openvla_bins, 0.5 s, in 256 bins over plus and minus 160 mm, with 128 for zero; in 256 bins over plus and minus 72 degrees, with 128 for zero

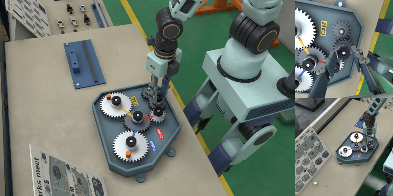R 39 -16 980, -7 65 76, 71 -50 49, 40. Base. Camera 828, 7 -65 -75

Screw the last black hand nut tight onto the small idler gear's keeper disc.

128 128 128 128 128 128 35 128 128 128
